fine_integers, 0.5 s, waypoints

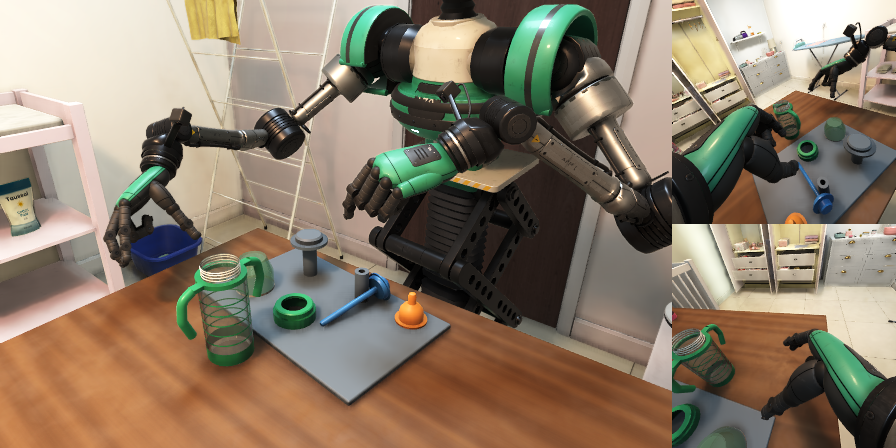R 663 -110 113, 0 64 -77, 100 1 1, 96, tips 15 -12 123, 23 106 124, 6 106 125, -10 40 67, -21 39 59. L 461 153 188, 15 -46 -88, -92 26 -29, 27, tips 15 -17 124, 15 -76 126, 6 -43 74, -10 -41 66, -22 -39 59. Base. Camera 920 577 461, -62 -66 -42, -73 69 -1
66288,-10980,11269,-18094,-18273,-6638,9600,1505,-1228,12299,2323,10555,12429,611,10630,12534,-1014,3991,6662,-2103,3914,5931,46117,15337,18793,16825,-23669,7144,2728,1491,-1738,12448,1484,-7593,12566,640,-4339,7401,-968,-4058,6628,-2160,-3863,5949,0,0,0

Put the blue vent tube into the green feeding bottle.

66273,-10999,11260,-18100,-18278,-6639,9600,1492,-1200,12307,2312,10562,12425,593,10631,12533,-1025,4030,6654,-2072,3912,5931,42097,15526,14869,11849,-29982,7785,2736,1506,-1723,12449,1473,-7598,12563,636,-4309,7429,-972,-4058,6642,-2143,-3865,5954,0,10,0
